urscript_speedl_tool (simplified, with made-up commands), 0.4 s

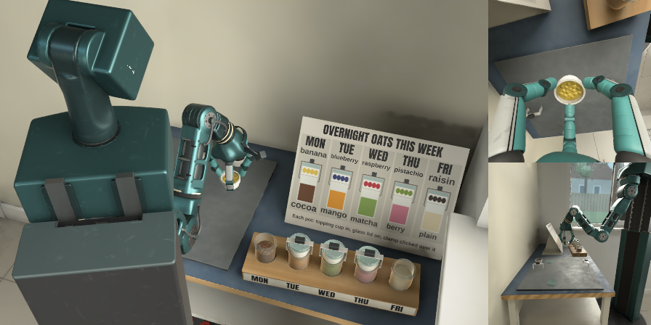R -58 1057 1032, 0 100 1, -87 0 -49, 47, tips 0 -32 152, 28 16 152, -28 16 152. Base. Camera 2012, -2 70 72, 100 2 0

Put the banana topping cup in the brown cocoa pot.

speedl(in_tool([0.237, 0.002, 0.022, 0.00, 0.00, 0.39]), a=5)
rq_move(199)
set_thumb([0.000, 0.000, 0.000])
set_index([0.000, 0.000, 0.000])
set_middle([0.000, 0.000, 0.000])
set_base([0.000, 0.000, 0.000])
